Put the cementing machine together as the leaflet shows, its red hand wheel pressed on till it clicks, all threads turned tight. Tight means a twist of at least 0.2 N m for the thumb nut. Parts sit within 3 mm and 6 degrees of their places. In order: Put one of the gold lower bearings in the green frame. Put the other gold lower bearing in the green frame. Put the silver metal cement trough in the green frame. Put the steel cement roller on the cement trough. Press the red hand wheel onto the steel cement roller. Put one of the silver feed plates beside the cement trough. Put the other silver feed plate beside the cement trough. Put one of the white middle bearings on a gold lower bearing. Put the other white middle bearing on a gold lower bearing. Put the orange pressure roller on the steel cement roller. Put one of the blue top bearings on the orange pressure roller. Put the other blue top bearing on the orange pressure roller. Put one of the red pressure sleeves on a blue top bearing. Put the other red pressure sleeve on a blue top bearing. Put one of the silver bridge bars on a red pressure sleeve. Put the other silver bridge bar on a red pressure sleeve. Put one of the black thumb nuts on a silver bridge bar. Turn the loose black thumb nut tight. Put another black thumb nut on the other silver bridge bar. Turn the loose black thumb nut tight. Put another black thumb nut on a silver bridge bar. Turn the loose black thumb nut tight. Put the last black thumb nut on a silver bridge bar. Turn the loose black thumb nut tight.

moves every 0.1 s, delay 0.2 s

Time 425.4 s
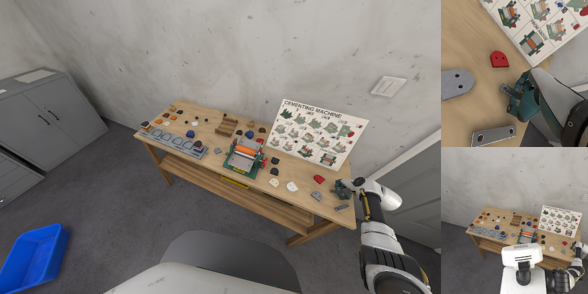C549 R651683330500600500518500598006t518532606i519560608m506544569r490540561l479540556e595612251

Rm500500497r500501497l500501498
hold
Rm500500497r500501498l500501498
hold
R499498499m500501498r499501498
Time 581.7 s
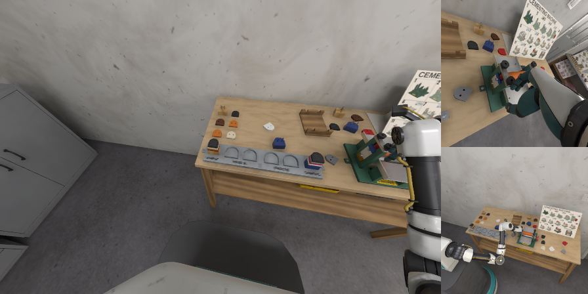C553 R640605320500600500582500557033t515521624i522565624m506572626r490540566l479539559e603604244

R499501523i501506501m501508502
R507503515m501510503
R511503505m501511503
R514501493m501511503
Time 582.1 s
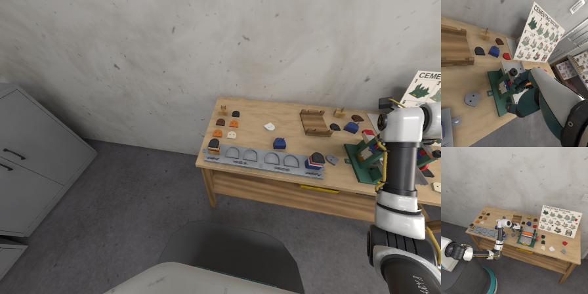C553 R638604328500600500582500558032t515521624i524571625m506566623r490540566l479539559e597605254

R516499485m500508502
R517499479
R514499476m498498500
R508498478m499495499
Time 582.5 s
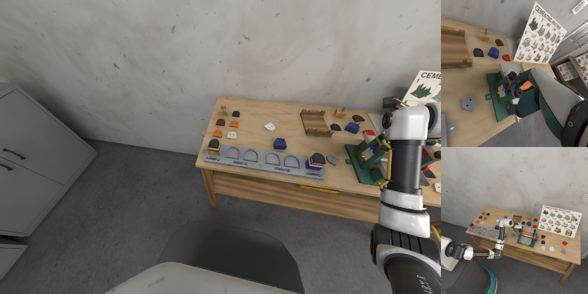C554 R643605325500600500581500558041t515521624i524572626m508581627r490540566l479539559e602603247

R502498480i497493499m499494499
R494498487i497490499m500495499
R486498493i498489498m500496499
R481499503i500491498
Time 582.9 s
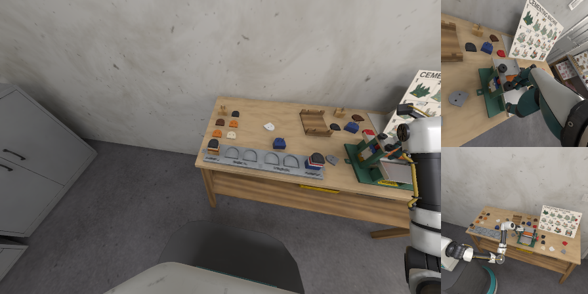C554 R645605319500600500582500558041t515521624i524578626m506575626r490540566l479539559e608599237

R480499510i500496499
R482499518i501499500
R486499522i502504502
R492500523i502504502
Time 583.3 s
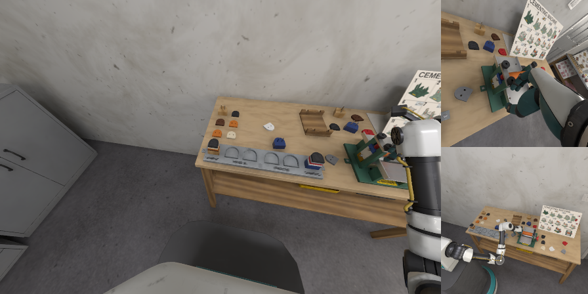C553 R640605320500600500582500558033t515521624i522566624m506572625r490540566l479539559e603604243

R499501522i501504501m502508503
R507502514m501510503
R511502505m501511504
R515501494m501511503
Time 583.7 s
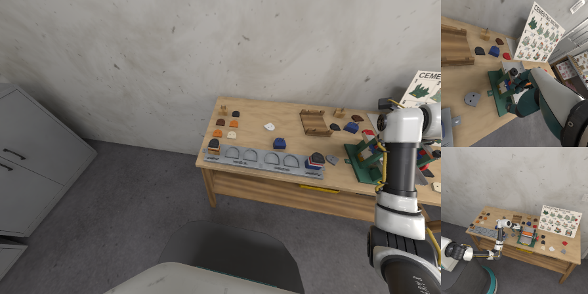C553 R638604328500600500582500558033t515521624i524571626m506566623r490540566l479539559e597605254

R517500486m500509502
R517499479
R514499477m498498500
R510499489m498495499
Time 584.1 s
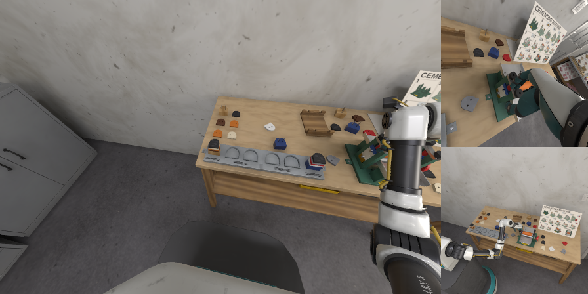C554 R643605326500600500581500558041t515521624i524572626m508581627r490540566l479539559e602603247

R506500507500500500500i497493499m499494499
R501500516500485500500i498491499m500495499
R499499512500464500500m500496499
R500498502500449500500i500499500
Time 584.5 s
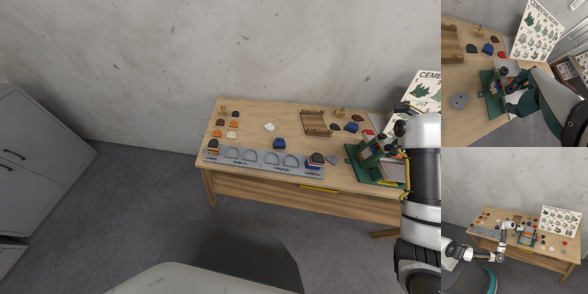C553 R646606325500600500581500559039t515521624i524573626m506575626r490540566l479539559e603601247

R501497497500444500500i500501500
R500497497501445500500i500502500
R499497500501447501500
R499497501501449501500
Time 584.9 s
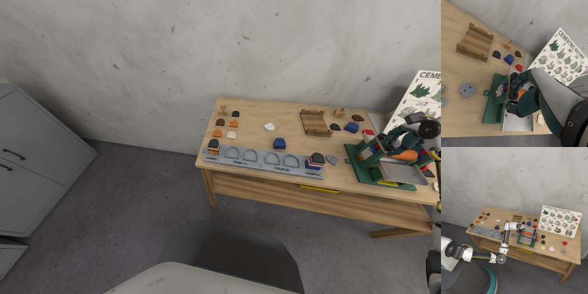C553 R646606326500600498528501596036t515521624i523571625m506573625r490540566l479539559e614590236

R499497501501448501500
R499498500501452500500
R498497499501468500500
R498497499501485500500
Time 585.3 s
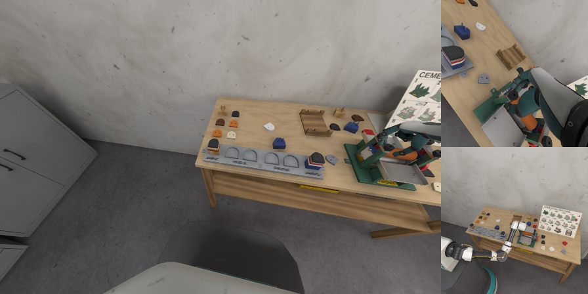C553 R647606327500600499462501592036t515521624i523572625m506572625r490540566l479539559e614585248

hold
R499498498
hold
Rt500512500i500489500m500489500
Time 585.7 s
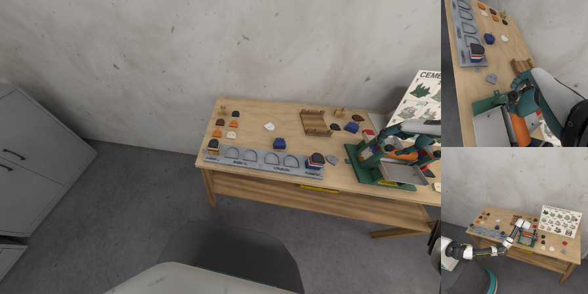C554 R646606327500600500443500582036t515521624i523572625m506572625r490540566l479539559e613583252

R498499499t500507499i500498500m500497499
Rt500504500i500497500m500497500
Rt500502500i500495500m500495500
R499498499500508500500t501510498i500493499m500494499r500500499
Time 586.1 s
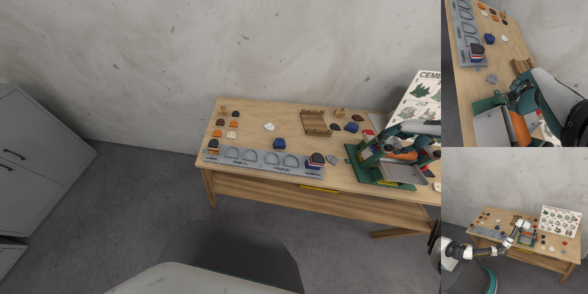C554 R646606326500600500444500583024t515528624i523567625m506566625r490540566l479539559e613583252

R499498499500521500500t502520494i499489497m500490496r500500497l501501498
R499498499500533500500t503526490i498489496m499488494
R498498499500537500500r500500497l501500497
R498497500500538500500t502521492i499491497r500500497l500500498
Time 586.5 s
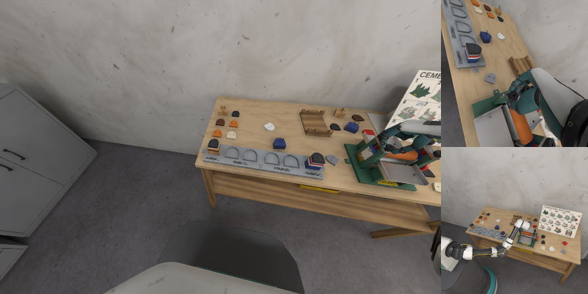C554 R646606326500600500458500591018t515531624i524562625m506565625r490540564l479539558e615585244

R498497500500538500500t501515495i499493498m500490496l500500498
R498497500500538500500r500500497l500500498
R498497500500538499500t501516495l500501498
R499498500500538499500r500501497l500501498
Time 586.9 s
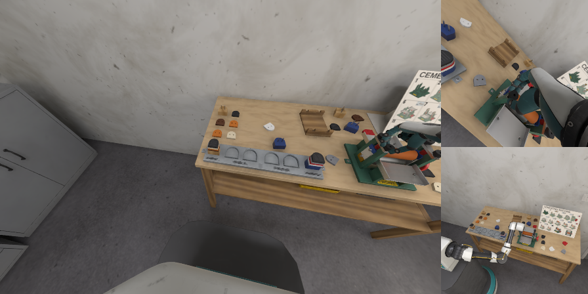C554 R646606327499600500507500600017t515531624i524562625m506565625r490540561l479540555e615589235

R499498500500539500500
R499497500500539500500t503518494m500489496r500501498l500501498
R500497500500538500500t505521493i499492498m500488496r500501498l500501498
R500498499500538499500t507523492i498491497m500487495
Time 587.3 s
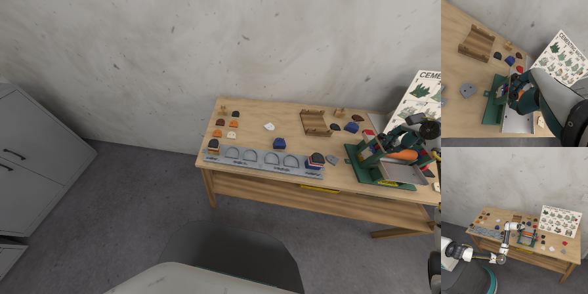C554 R646606327499600500555500584017t512531624i524561625m506565625r490541558l478541553e608597241

R500498499499539499500t508525491m499486494r500501499
R500498499499539499500t509525491r499501499
R500497499499539500500
R500497498499531499500t512525491r499501499
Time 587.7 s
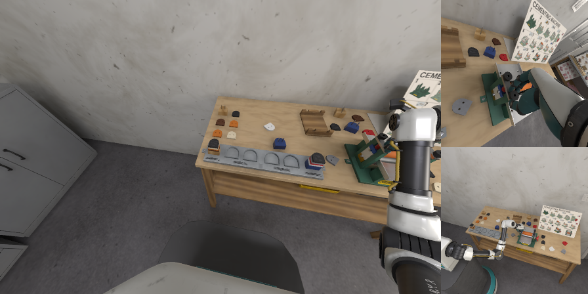C554 R646606327499600501588500547016t510531623i524560624m506565625r490542556l478541551e597603256

R499498498500499500500
Ri498491497m500482493
hold
Rt503522491
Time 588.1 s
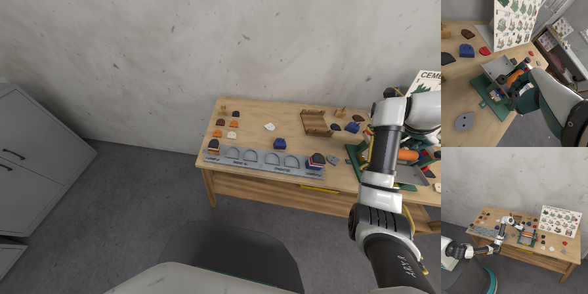C554 R646606327499600501596501527013t516534623i523558624m505566625r489543556l478542551e595603259

hold
R498498499500500500500t502522492i498492497m499485494
hold
R499498499
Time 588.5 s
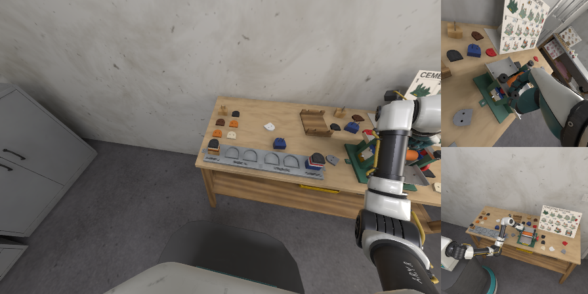C554 R646606328499600501595500530013t517534624i523558624m507565626r489543556l478542551e594604260

hold
Rt502521492m499483493
R499498499
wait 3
Rt501513495i499496498m500490496
Rt500502500i500499500m500498500
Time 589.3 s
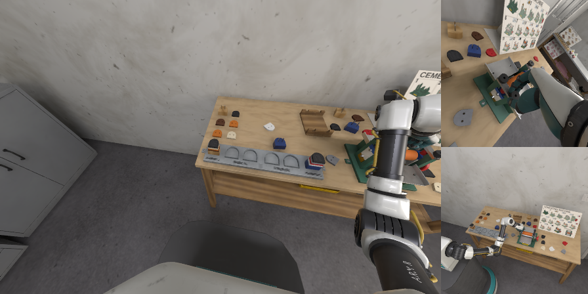C554 R646606328499600501595501530014t516533624i523559624m506566626r489543556l478542551e594603260

Rt500498500i500502500m500502500
Rt500497500i500504500m500504500
Rt500492499i500509500m500507499r500499501l500499501
Rt500488500i500512500m500509499r501497503l500499504
Rt499491501i500511501m500504500r500498506l500499503
Rt499496501i500505501m501500500l501499506
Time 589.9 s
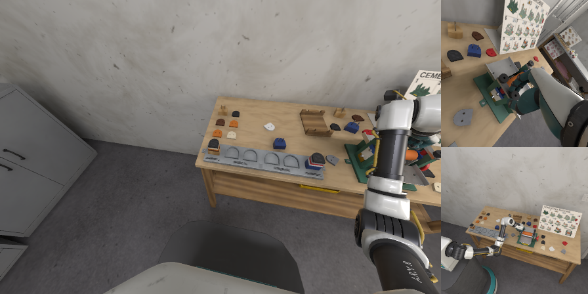C554 R646606328499600501595501530025t516528624i523565624m506571625r490542556l478541552e594603260

R498495499r500500503l501499504
R499488499m500498500r500500502l501499504
R499480498r500500502
R499472498r500500502
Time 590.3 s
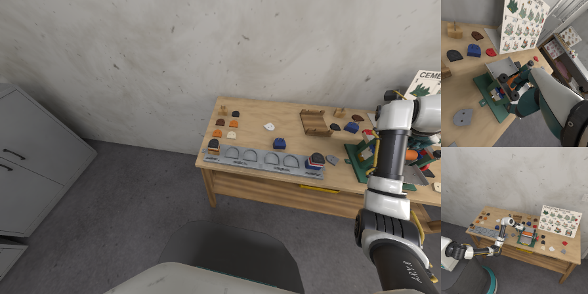C554 R646606328499600501595501530037t515521625i524572625m507573625r490540562l478540557e594603261

R499466499r500500502l500500501
R499457500r500500502
R499459499r500500502
R498473499
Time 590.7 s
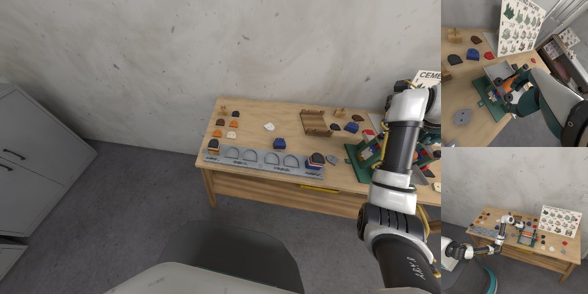C554 R646595328499600501595500530036t515521625i524572625m506572625r490540564l478539559e595597266

hold
hold
R499498499
hold
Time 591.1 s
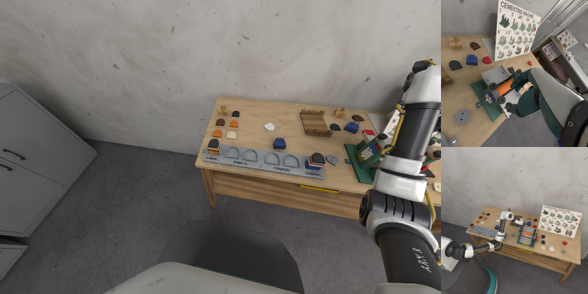C554 R646587328499600501595501530036t515521625i524572625m506572625r490540566l478539559e596594269

hold
hold
hold
hold
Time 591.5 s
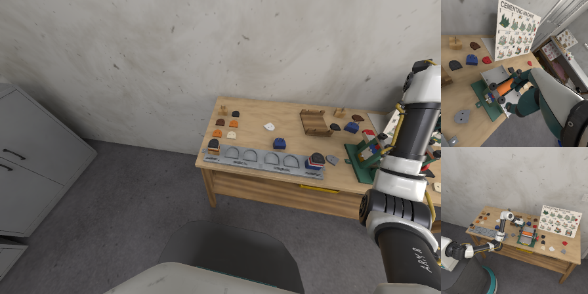C554 R646587328499600501595501530036t515521625i524572625m506572625r490540566l478539559e596594269

hold
hold
hold
hold
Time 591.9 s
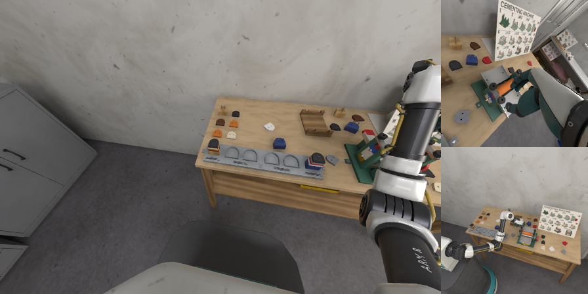C554 R646587328499600501595501530036t515521625i524572625m506572625r490540566l478539559e596594269

done
